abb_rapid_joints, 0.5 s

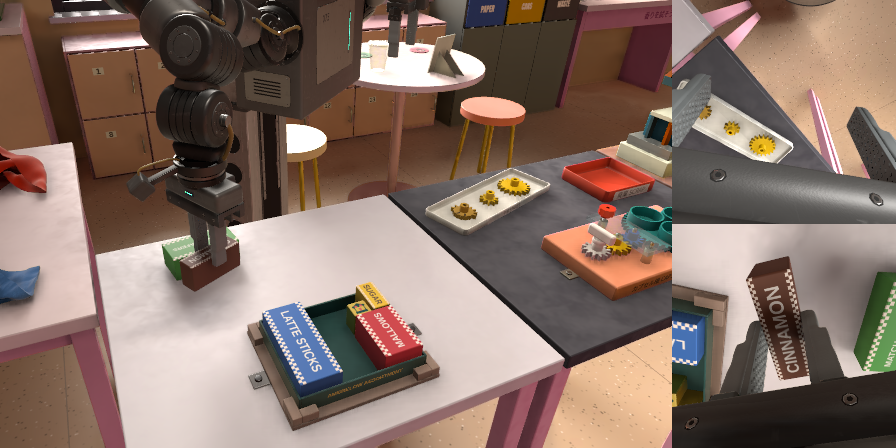R joints 19 123 -45 106 -60 23 19, 237 -682 117, 0 -1 -100, -97 25 0, 28. L joints 136 -5 -84 108 -73 44 -148, 312 -54 290, 0 0 -100, 0 100 0, 110. Torso joints 624. Camera 657 -1207 575, -33 78 -53, 91 40 3
T_ROB_R: MoveAbsJ [18.8,122.8,-45.1,106.2,-59.6,23.1,19.1], vmax, fine, tool0;
T_ROB_R: g_MoveTo 27.8;
T_ROB_L: MoveAbsJ [136.2,-4.6,-83.8,108.2,-73.4,43.6,-147.9], vmax, fine, tool0;
T_ROB_L: g_MoveTo 110.0;
Set_torso [623.7];

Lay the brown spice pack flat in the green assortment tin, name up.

T_ROB_R: MoveAbsJ [-10.7,118.2,-10.4,98.0,-63.9,24.1,44.3], vmax, fine, tool0;
T_ROB_R: g_MoveTo 25.9;
T_ROB_L: MoveAbsJ [136.3,-4.6,-83.8,108.1,-73.4,43.7,-148.1], vmax, fine, tool0;
